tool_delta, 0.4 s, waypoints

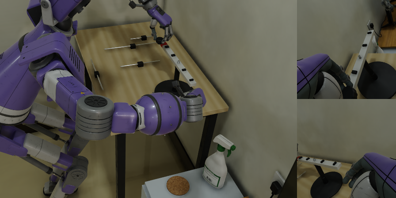R 156 804 960, -42 67 61, 83 0 56, 39, tips 15 20 125, 21 74 126, 4 74 125, -12 75 122. L 88 784 1326, 0 100 0, -92 0 40, 23, tips 15 -27 124, 24 -64 126, 6 -65 125, -10 -43 56. Base. Camera 997, 3 65 76, 100 -5 0

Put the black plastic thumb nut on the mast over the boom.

R500500500500500500501t500500500i499500500m500500500r500500500 L500500500500500500485t504471489i497517494m500512495r500500500 B506489500
